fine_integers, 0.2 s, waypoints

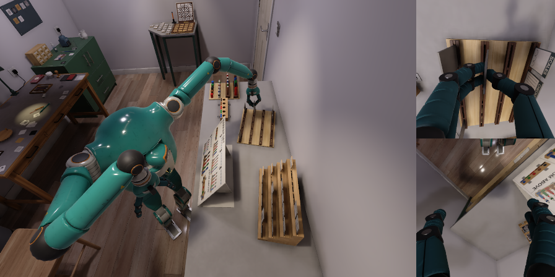R 352 -119 366, 0 0 -100, 0 100 0, 126, tips 0 -75 146, 12 74 147, -12 74 147. L 160 808 96, 13 7 -99, 86 48 15, 0, tips 0 7 144, 12 -6 147, -12 -7 146. Base. Camera 744 -174 1041, -49 43 -76, 73 68 -8
35192,-11914,36645,26,31390,16,12610,0,-7489,14558,1152,7364,14674,-1151,7364,14673,15977,80753,9582,15463,26335,1964,0,0,719,14447,1151,-629,14654,-1151,-661,14580,0,0,0

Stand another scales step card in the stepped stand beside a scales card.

35204,-11925,36618,25,31390,21,12610,0,-7487,14560,1151,7360,14675,-1152,7360,14675,17713,78938,12584,15401,26242,2055,0,0,-1951,12736,1152,1711,13398,-1152,1393,13531,-2,5,1
